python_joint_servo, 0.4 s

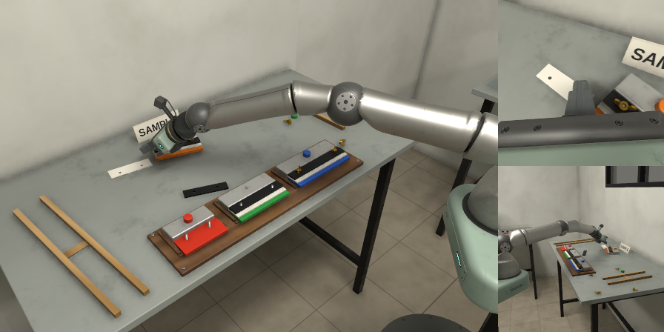R joints 17 80 34 33 -57 21 27, 938 -132 56, 79 -12 -60, -15 -99 0, 0. Torso joints 535. Camera 481 813 768, 13 -78 -61, -99 -17 0
arm.servo_j([0.303, 1.399, 0.594, 0.579, -1.003, 0.369, 0.465])
arm.gripper.move(0.000)
torso.move(0.535)

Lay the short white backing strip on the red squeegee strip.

arm.servo_j([0.292, 1.453, 0.581, 0.545, -0.998, 0.354, 0.455])
